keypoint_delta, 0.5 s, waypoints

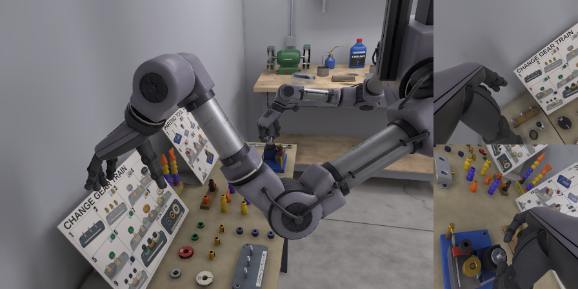R 181 651 1287, 2 100 0, -88 1 -47, 19, tips 16 22 108, 23 69 109, 5 44 72, -11 40 65, -27 38 58. L -186 322 515, 0 100 0, 96 0 -28, 96, tips 15 12 123, 26 -105 124, 5 -106 125, -16 -106 122, -40 -102 103. Base. Camera 759, -4 45 89, 100 8 0

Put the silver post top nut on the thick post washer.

R500480500504499502496499498t500500500i500500500m500500501r500500501l500500501 L500500500 B500500500
